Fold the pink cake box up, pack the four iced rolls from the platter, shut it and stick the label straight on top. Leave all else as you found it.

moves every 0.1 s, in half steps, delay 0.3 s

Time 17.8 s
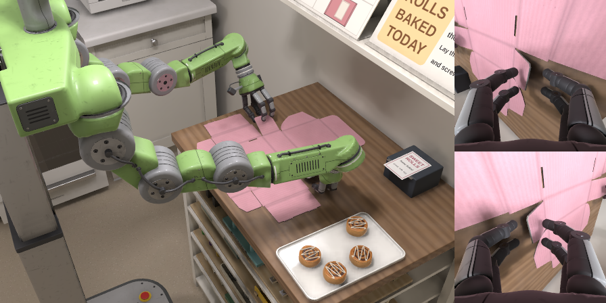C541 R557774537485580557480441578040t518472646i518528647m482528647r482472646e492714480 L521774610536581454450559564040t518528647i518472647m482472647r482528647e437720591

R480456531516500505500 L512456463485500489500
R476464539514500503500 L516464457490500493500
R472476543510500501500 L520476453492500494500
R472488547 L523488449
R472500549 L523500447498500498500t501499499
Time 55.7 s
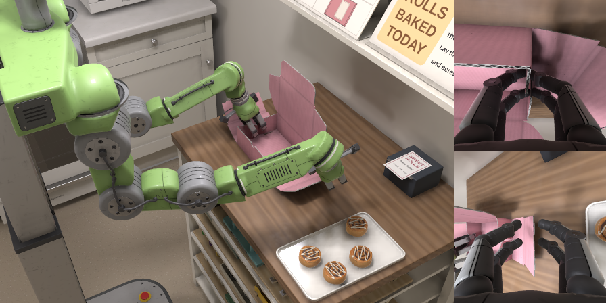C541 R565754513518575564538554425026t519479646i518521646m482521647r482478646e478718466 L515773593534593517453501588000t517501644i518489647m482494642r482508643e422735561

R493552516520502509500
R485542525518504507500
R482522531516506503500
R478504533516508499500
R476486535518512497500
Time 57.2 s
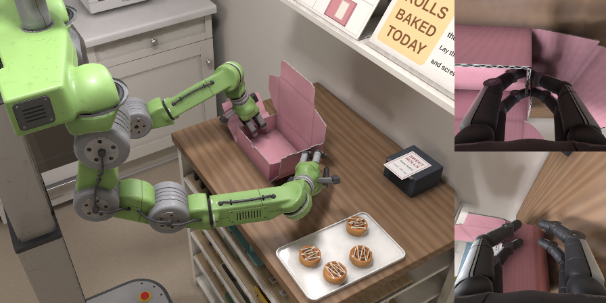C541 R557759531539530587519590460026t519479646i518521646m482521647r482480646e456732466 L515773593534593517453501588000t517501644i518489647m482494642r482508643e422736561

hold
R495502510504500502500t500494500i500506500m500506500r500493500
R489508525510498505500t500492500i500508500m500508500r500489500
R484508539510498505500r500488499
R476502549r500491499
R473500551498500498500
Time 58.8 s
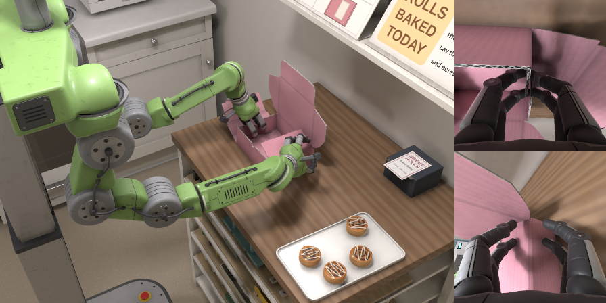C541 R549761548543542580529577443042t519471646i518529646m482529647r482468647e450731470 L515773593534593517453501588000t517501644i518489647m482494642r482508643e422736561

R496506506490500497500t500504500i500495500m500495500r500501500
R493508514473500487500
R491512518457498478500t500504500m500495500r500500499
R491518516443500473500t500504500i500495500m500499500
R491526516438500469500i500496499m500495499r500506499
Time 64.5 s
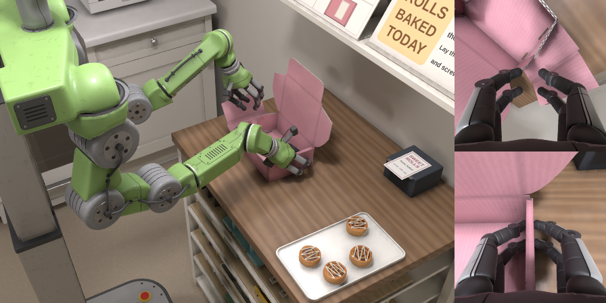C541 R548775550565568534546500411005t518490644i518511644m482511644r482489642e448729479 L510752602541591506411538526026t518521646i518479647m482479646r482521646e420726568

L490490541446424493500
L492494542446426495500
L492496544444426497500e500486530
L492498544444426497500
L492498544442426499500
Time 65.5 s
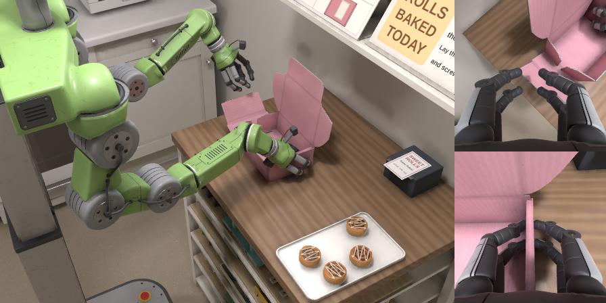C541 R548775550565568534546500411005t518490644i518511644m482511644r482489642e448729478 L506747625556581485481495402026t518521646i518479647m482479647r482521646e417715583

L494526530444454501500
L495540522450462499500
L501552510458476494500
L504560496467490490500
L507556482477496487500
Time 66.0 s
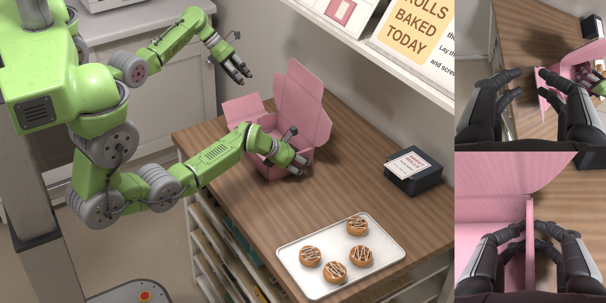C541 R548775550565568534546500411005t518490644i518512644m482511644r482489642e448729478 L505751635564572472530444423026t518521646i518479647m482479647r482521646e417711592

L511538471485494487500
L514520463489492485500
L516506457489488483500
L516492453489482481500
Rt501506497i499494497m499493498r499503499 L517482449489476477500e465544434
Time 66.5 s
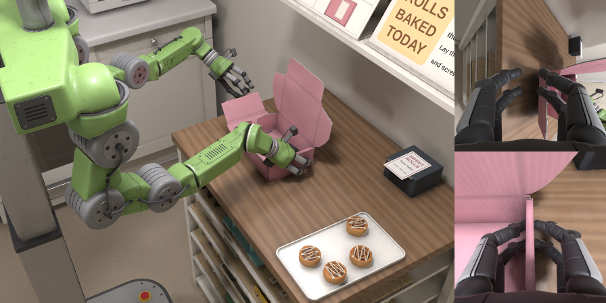C541 R547775550565568534546500411005t518490644i518512644m482512644r482489642e448729478 L507764631573557463530424442026t518520646i518479647m482479647r482521646e415718592

L517476445489472473500e458546424
L517478443488470471500e456544422
L514486455491476476500e465530440
Le485514473
hold
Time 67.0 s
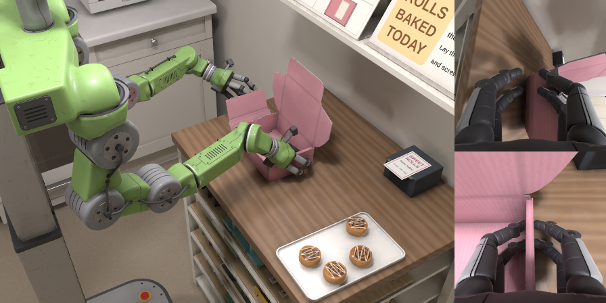C541 R547775550565568534546500411005t519490644i518512643m482511644r482489642e448729479 L512760619589537474523413456026t518520646i518479647m482479647r482521646e406729575

L500500500r500501501
Lt500501500m500499500r500502501
L504502492496500498500t500507500i500494500m500494500r500508500
L511508483490500495500t500508500i500492500m500492500r500511500
L518508469488502495500r500512500
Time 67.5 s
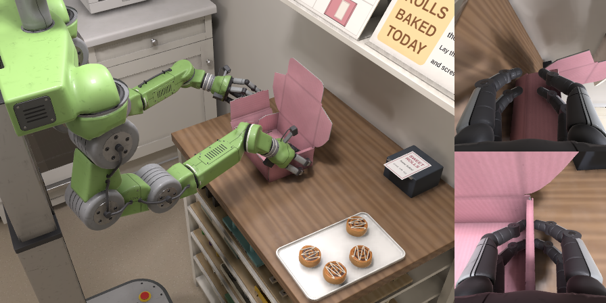C541 R548775550565568534546500411005t519490644i518512643m482511644r482489642e448729479 L514759616594529480520410461026t518521646i518479647m482479647r482521647e404730571

L524502453t500503500r500509500
Ri499494498m499493497r499503499 L523498449504500500500
Ri499494498m499493497r499503499 L522498451512500505500
Ri499494498m499493497r499503499 L518502459518500509500r500501500
Ri499494498m499493497r499503499 L514506467523500511500r500499500
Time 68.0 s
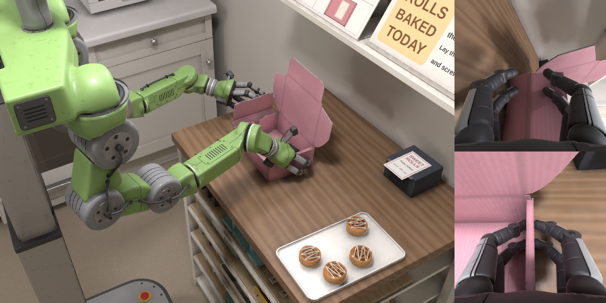C541 R548775550565569534546500411005t519490644i518512643m482511644r482489642e448729479 L518760608594525478517407466042t518529646i518471647m482472647r482532647e404732568

Ri499494497m499493497r499503499 L511508475527500513500r500498500
Ri499494497m499493497r499503499 L507506484531500516500r500497500
R498504498i499494497m499493497r499503499 L503504490525500513500
Ri499494498m499493497r499503499 L500502494512500507500r500496500
Ri499494498m499493497r499503499
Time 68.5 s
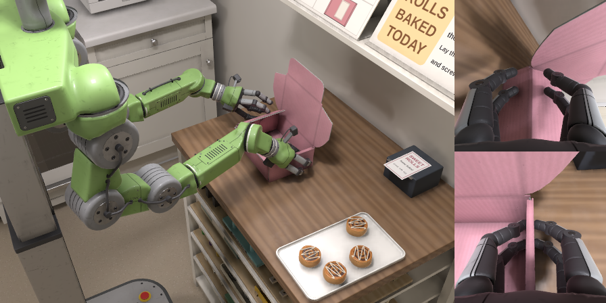C541 R548775550565569534546500411006t519490644i518512644m482511644r482489643e449729479 L522761600591538484525418449042t518529646i518471647m482471647r482533646e403730564

Ri499494498m499493497r499503499 Lr500495500
Ri499494497m499493497r499503498 Li500501500m500501500r500499500
Ri499494497m499493497r499503498 L502506494512500505500t500495500i500505500m500505500r500500501
Ri499494498m499493497r499503499 L507508486529502515500r500501500
Ri499494497m499493497r499503499 L511512481545502524500t500495500i500505500m500505500
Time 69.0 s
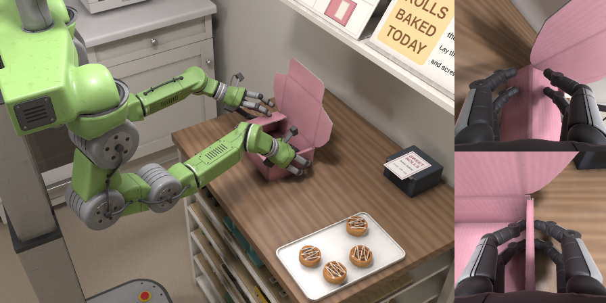C541 R548775550565569533546500411006t519490644i518512644m482511644r482489643e449729479 L523761599590543488529423443042t518529646i518471647m482471647r482532647e403729563

Ri499494497m499493497r499503499 L509518482556500529500t500496500i500505500m500501500r500499500
Ri499494498m499493497r499503499 L505526484562498531500t500495498i500508497m500509497r500489498
Ri499494498m499493497r499503499 L505530486562500533500
Ri499494498m499493497r499503499 L503528488554500529500i500505498m500508498
Ri499494498m499493497r499503499 L501530490543500524500t500498500i500503500m500507499r500493499
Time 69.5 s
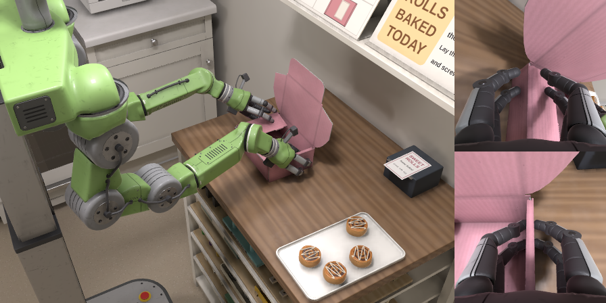C541 R548775550565569533546500411006t519490644i518512643m482511644r482489643e449729479 L525764597581559505539453421029t518522646i518477647m482475647r482534647e405726559

Ri499494498m499493497r499503499 L500528494533498516500t500498500i500503500m500508499r500493499
Rm499493497r499504499 L498520496523498511500t500497500i500505499m500509498r500493499
Ri499493497m499493497 L498512496512500507500t500497499i500507498m500509497r500493499
Ri499493497m499493497r499503499 Lt500497499i500508497m500510497r500493498
Ri499493497m499493497r499503498 Lt500497499i500510497m500510497r500493498
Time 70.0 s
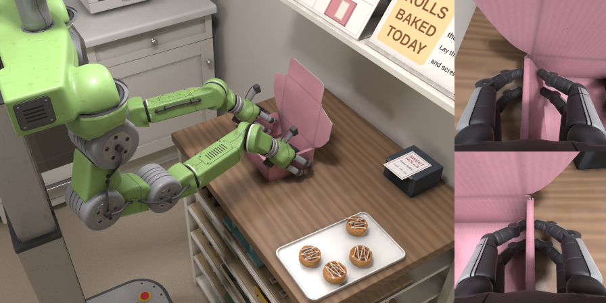C541 R547775550565569533546500411006t519490644i518512644m482511644r482489643e449729479 L525770595568566531545496411020t518518645i518482645m482481645r482524645e408726556

Rm499493497r499503499 Lt500497499i500511496m500511496r500492498
Rm499493497r499503499 L498508496t500507503i500496503m500496502r500500503
Ri499493497m499493497r499503499 Li500494503m500494503r500501503
Rm499493497r499503499 L498508496t500503502r500504502
Rm499493497 L496508502t500496500i500499500m500499500
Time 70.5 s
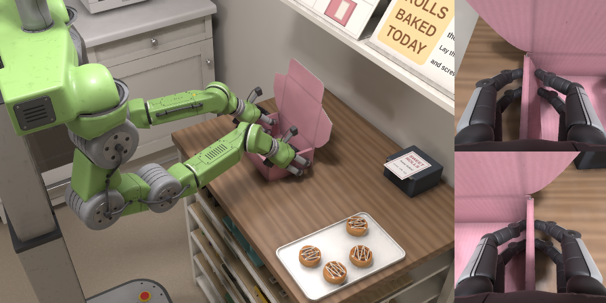C541 R547775550565569533546500411005t519491644i518512644m482512644r482490643e449729479 L525770596567566534545501410014t518513643i518483644m482483644r482520644e409726556

Rm499493497 L494508508t500495500
Ri499494497m499493497r499503498 L493508510t500496500
Ri499494497m499493497 L494506508t500496501
Rm499493497r499504498 L496504506t500496499i500507498m500507498r500492498
L496502504t500484492i500524490m500524490r500475490
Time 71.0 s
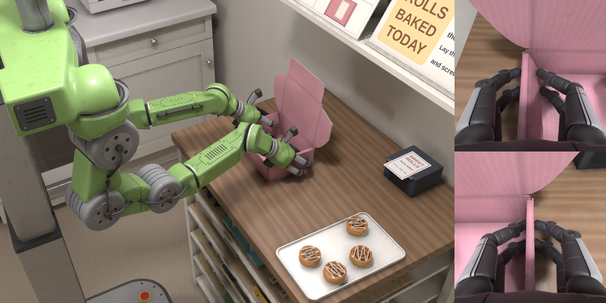C541 R547775550565569533546500411005t519490644i518512644m482511644r482490643e449729479 L525772596567567533544500410021t518516646i518479647m482479646r482525647e408726556

Lt500474485i500537480m500537480r500462480
Lt500474484i500536478m500535479r500463478
Lt500477488i500530483m500529484r500474487
Lt500475486i500532481m500531482r500474486
Lm500531481
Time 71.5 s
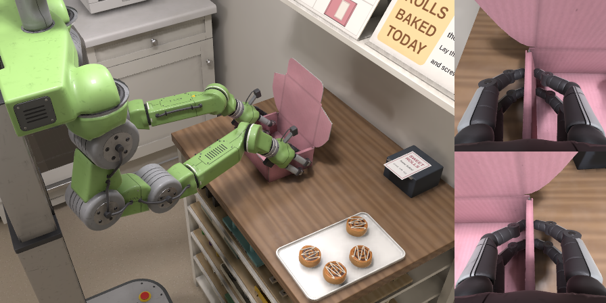C541 R547775550565569534546500411005t519490644i518511643m482511644r482489642e448729479 L524773597566567533544501410003t519509644i518490643m482490642r482510642e408727556

Li500533479
L500500500t500478487i500531481m500530482r500476487
L500516500t500483491i500524487m500523487r500483492
L500536500t500486493i500520490m500519491r500488495
Rt499506498i499494498 L496552498t500488494i500517492m500516493r500491497
L496570500t500489495i500514494m500514495r500489496
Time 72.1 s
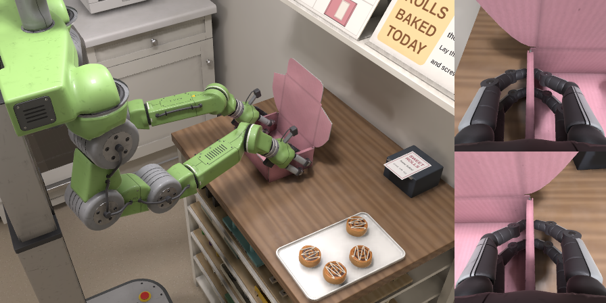C541 R547775550565569534546500411006t519490644i518512643m482511644r482489642e449729479 L524773597567566533544501410003t519509644i518490643m482490643r482509642e408727556

L496574500t500490496i500513495m500512496r500491497
Li500511496m500511496r500492497
Lt499491497i500511496m500511496r500493498
Ri499493497r499503499 Lt499492497i500510496m500510496r500494498
Ri499493497m499493497r499503499
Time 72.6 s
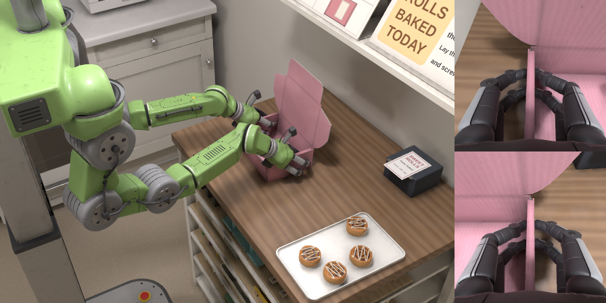C541 R547775549565568533546500411006t518491645i518512644m482512644r482490642e449729479 L525774597567566533544500410004t519509644i518489643m482489644r482509642e410727557

Ri499493497m499493497r499503499
Ri499493497m499493497r499503499
Rt500503498i500495498m500495498r500502499 L494560502t500495498i500506498m500506498r500497499
R504504502t500501500i500499500m500499500r500501500 L496546502t500499500i500502500m500502500r500499500
R504504500502502496500t500499500i500501500m500501500r500499500 L496530502502500496500t500501500i500499500m500499500r500501500
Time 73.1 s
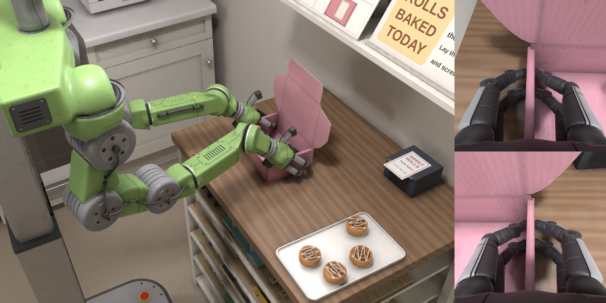C541 R547775549565568533546500411006t518491645i518512644m482512644r482490643e449729479 L525775597566568532544500410004t519510645i518489643m482489644r482510643e410727557

R502502500502504496500t500499500i500502500m500502500r500498500 L498514502t500501500i500499500m500499500r500501500
R502492500500504500500t500498500i500502500m500502500r500498500 L498492502504500496500t500502500i500499500m500499500r500502500
R502464500494502508500t500498500i500503500m500503500r500497500 L500462500500500504500t500503500i500498500m500498500r500503500
R502432498491502516500t500490500i500508501m500508501r500492501 L502430502495500512500t500509500i500493500m500493500r500508501
R500416496489498521500t500483501i500515502m500515502r500484503 L500416500493500516500t499509500i500492501m500493501r500510502
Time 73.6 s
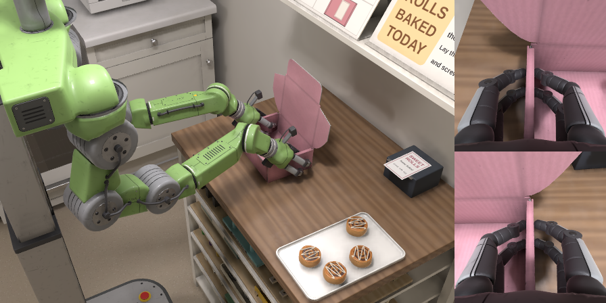C541 R547774549565569532544500410010t518488645i518514644m482513644r482487643e448729479 L524775597565570531543500410009t519512645i518487644m482487644r482512643e410726557

R500422492485492519500t500480501i500520502m500519502r500479503 L496422502495506520500t499507501i500493502m500493502r500508503e537464514
R501434480479480513500t500483501i500518501m500518501r500480502 L490436508503520522500t500504501e533478516
R502448464470466508500i500511501r500488501e524476507 L483450515511534523500t500502501i500498501m500497501
R501462450464450502500i500505500r500495500e520492497 L475466519519548523500i500498501r500501501
R501472438460438498500r500499500 L469474524527558523500
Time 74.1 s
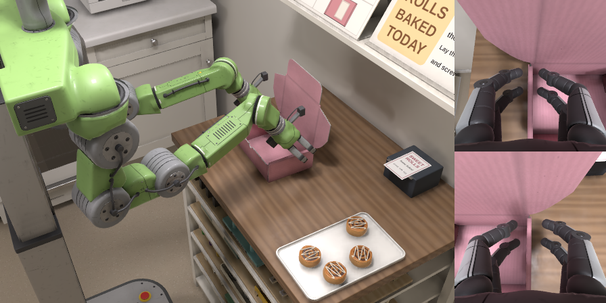C541 R548756547553581526550495413051t518467646i518533646m482532647r482467646e455717483 L524757598555580525537504407027t518522646i518479646m482479646r482522646e417718560

R498478430456428496500 L463480528533568522500
R500486424456424494500 L459488530535576522500
R506490426456420492500 L459490530535580520500
R512496429458418494500 L460490532535580518500
R519500433460418496500 L460492532535580518500
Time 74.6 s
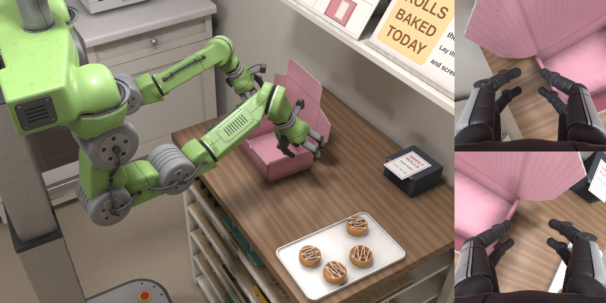C541 R548749531541589521587469461060t518462647i518538646m482538646r482462646e458715479 L516751604549585518480531407030t519523646i518477647m482477646r482523647e416716563

R527506435462416496500 L462490532535580516500
R537514438464416496500 L464488532535580514500
R545520442466414498500 L466486534535582514500
R547522444468414500500 L470486536535582514500
R547522444472414499500 L474484539533582512500
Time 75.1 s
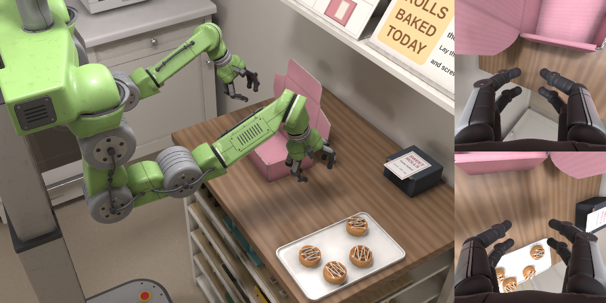C541 R554750513531594516583465543060t518462647i518538646m482538646r482462646e466714476 L506748613547588510422546458030t519523646i518477647m482477646r482523647e413716568

R547522444474412499500 L478482541531584510500
R547522444474412499500 L482478543530584508500
R547520444476412499500 L482478543530584506500
R545520444478410501500 L482478543530584504500
R545520444478410503500 L482476543530584504500
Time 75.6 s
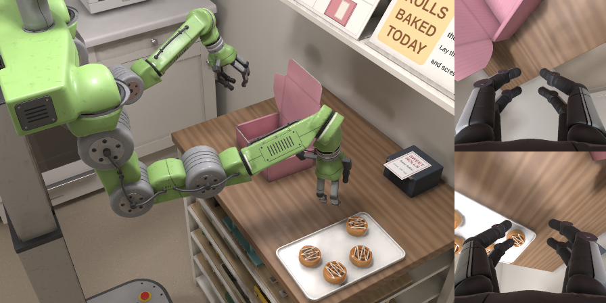C541 R567757498519598511524484596060t518462647i518538646m482538646r482462646e481712474 L500744623543590503416539538030t519523646i518477647m482477646r482523647e416714576

R540518452482422503500 L486478539528574505500
R523510473490454501500 L491488522516542501500
Re510496499 L494496506506514500500e506506510
R496496498
hold
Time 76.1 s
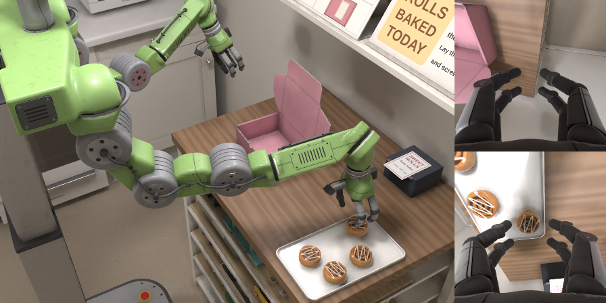C541 R577762486510599506457499590060t518462647i518538646m482538646r482462646e495708471 L496739633539592497457521588030t519523646i518477647m482477646r482523647e420710584

hold
hold
hold
R498502500
R498502500
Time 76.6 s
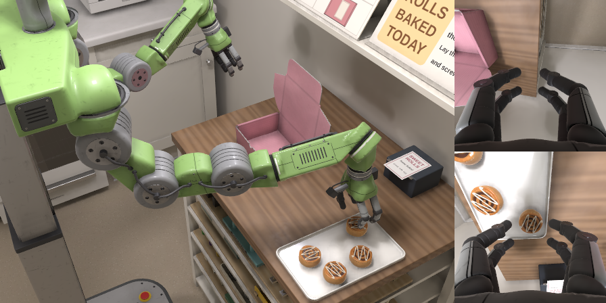C541 R577762486511599505457500590060t518462647i518538646m482538646r482462646e494708471 L496739633540592498458521588030t519523646i518477647m482477646r482523647e420711585

hold
hold
R498514500t500499500i500501500m500501500r500499500
R500532502
R500540502
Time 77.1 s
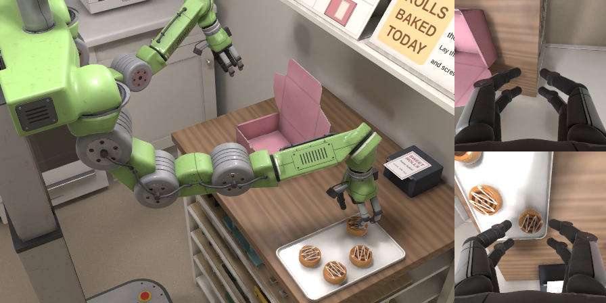C541 R577762486511599505457500590060t518462647i518538646m482538646r482462646e494708471 L496739633540592498458521588030t519523646i518477647m482477646r482523647e420711585

R502538504
R502536504
R500534504
R498522500
hold
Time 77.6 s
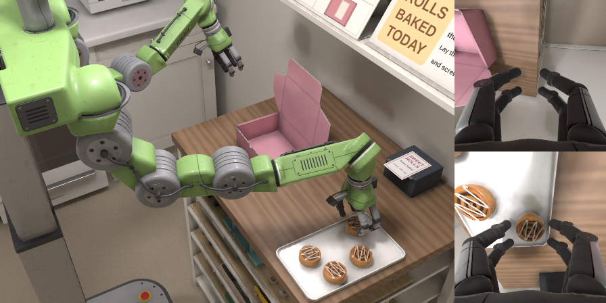C541 R578772487510599505457500590062t518461647i518539646m482539646r482461646e495711472 L496739633540592498458521588030t519523646i518477647m482477646r482523647e420711585

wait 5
Ri500500501
hold
hold
Rt500506500i500494500m500494500r500506500
Rt500511500i500489500m500489500r500511500
R496500498t500512500i500488500m500488500r500512500
Rt500505500i500489500m500490500r500510500
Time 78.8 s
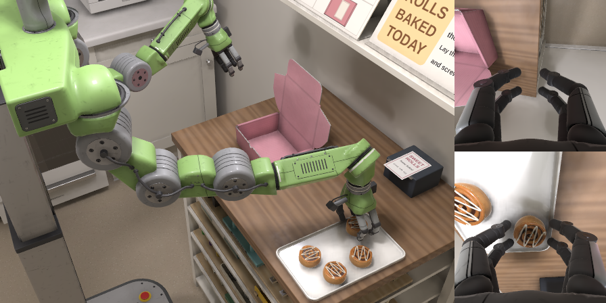C541 R578775487511599506457499590061t518461647i518539647m482539646r482461646e495712472 L496739633540592498458521588030t519523646i518477647m482477646r482523647e420711585

Rt500505500i500494500m500495500r500505500
R498496500t500502500i500498500m500499500r500501500
Rt500503500i500498500m500499500r500501500
Ri500498499r500502499
R496490502
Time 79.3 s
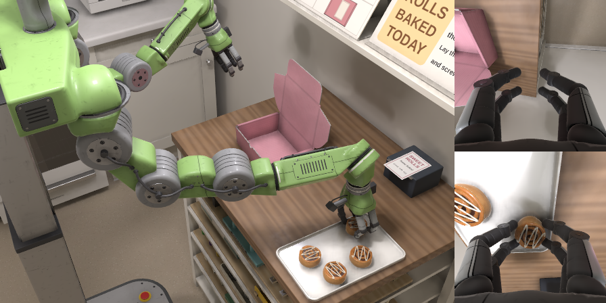C541 R578775487511599505457500590037t518473647i518526647m482527647r482473647e495713472 L496739633540592498458521588030t519523646i518477647m482477646r482523647e420711585

R494476504t500502499m500498499
R492464508r500502500
R493460512i500498500m500498500
R489454519t500501500
R485450523r500501500
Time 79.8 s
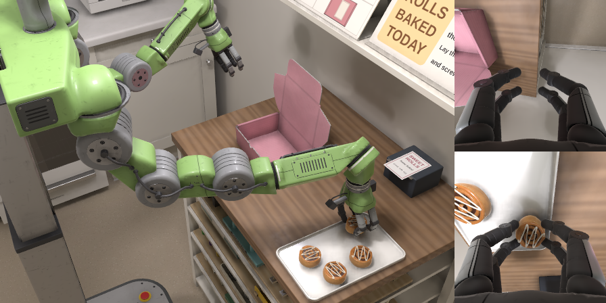C541 R578772488511599505457500590035t518475647i518526646m482526646r482474646e494711472 L496739633540592498458521588030t519523646i518477647m482477646r482523647e420711585

R487458519
R493478510
hold
hold
hold
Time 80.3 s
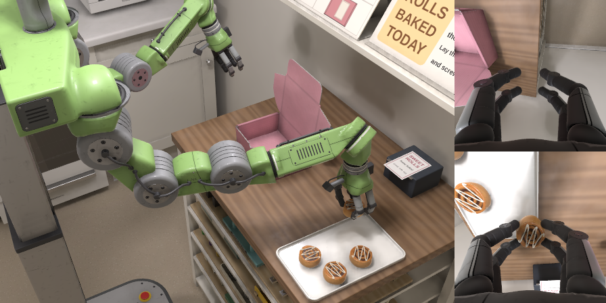C541 R576761493511599505457500590034t518475646i518525647m482526647r482474646e493708474 L496739633540592498458521588030t519523646i518477647m482477646r482523647e420711585

R474486543500500498500
R448474589502500494500
R435468609502500494500
R434470612504500494500
R438474611
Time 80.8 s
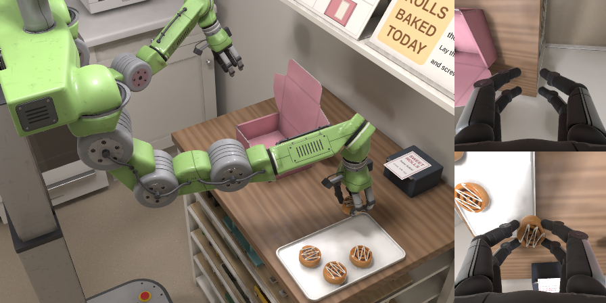C541 R573759499512599506457500590034t518475646i518525647m482526647r482474646e489709478 L496739633540592498458520588030t519523646i518477647m482477646r482523647e420711585

R440482611502500498500
R444486611502500498500
R442492611
R442496611
R442498611
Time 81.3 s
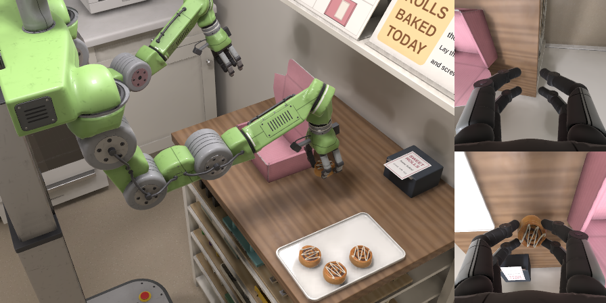C541 R557753528517598507457501590034t518475646i518525647m482526647r482474646e479709490 L496739633540592498458521588030t519523646i518477647m482477646r482523647e420711585

R444500611
R444502611m500498500
R447506603
R453512591
R462524576t500501500r500502500
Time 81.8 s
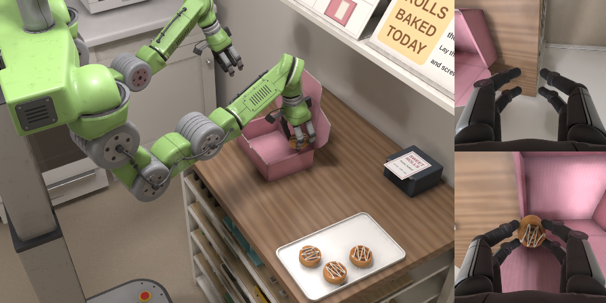C541 R542753559517598507457501590034t518475646i518525647m482526647r482474646e474704505 L496739633540592498458521588030t519523646i518477647m482477646r482523647e420711585

R469536558
R482548531
R493556510t500502500i500498500
R498556498
R500552496
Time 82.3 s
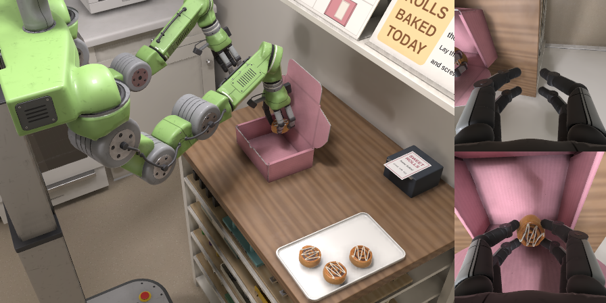C541 R532760580517598507457501590033t518476647i518525647m482525647r482475646e472703516 L496739633540592498458521588030t519523646i518477647m482477646r482523647e420711585

R500544496m500498500r500502500
R498534496
R498516496
R498504496
hold
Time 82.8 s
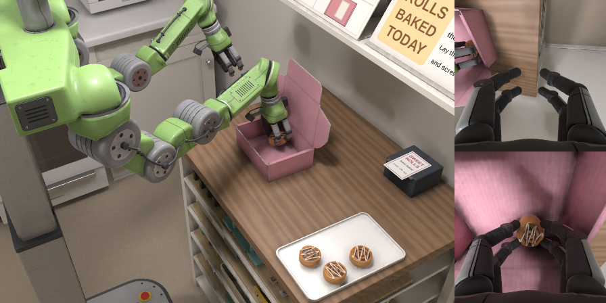C541 R531774581517598507457501590032t518477647i518524647m482525647r482476647e472708516 L496739633540592498458521588030t519523646i518477647m482477646r482523647e420711585

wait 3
R500498496
hold
R500498494
hold
hold
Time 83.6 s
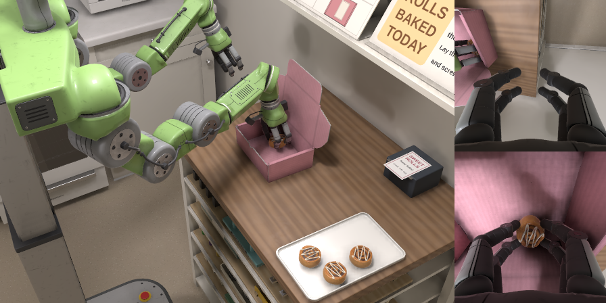C541 R531775581517598508457500590032t518477647i518524647m482524647r482476647e472709515 L496739633540592497458521588030t519523646i518477647m482477646r482523647e420711585

hold
Rm500499500r500500499
Rt500497500i500502500m500503500r500497500
Rt500493500i500506500m500506500r500494500
Rt500493500i500507500m500507500r500493501
R498496498t500495500r500495500
R498488498e502502502
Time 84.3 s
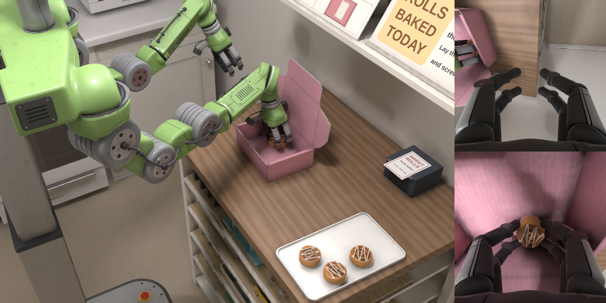C541 R531775580517598508457500590034t518475647i518525647m482526647r482475646e472709515 L496739633540592497458521588030t519523646i518477647m482477646r482523647e420711585

R498456498
R500426494
R507416482 L500496496500500500500
R514428463
R523444445
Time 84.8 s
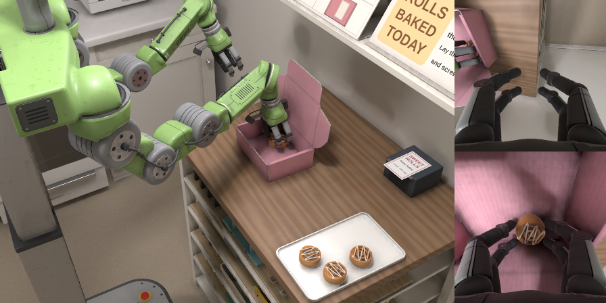C541 R532769581517598508457500590047t518469647i518531647m482532647r482469647e472707515 L496739633540592497458521588030t519523646i518477647m482477646r482523647e420711585

R532458428
R545478404
R554492383
R558498375
R558500375
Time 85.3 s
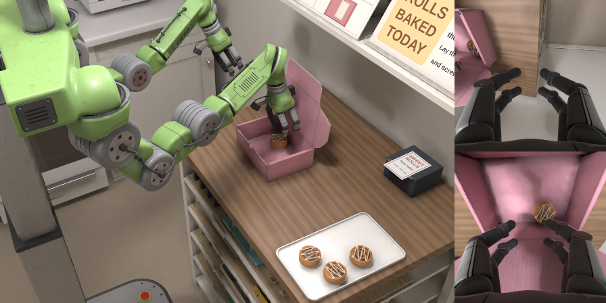C541 R538754568517598508457500590047t518469647i518532647m482532647r482469647e474705506 L496739633540592497458521588030t519523646i518477647m482477646r482523647e420711585

R556500375
R554502375
R550504373
R546508374498500502500
R539510370
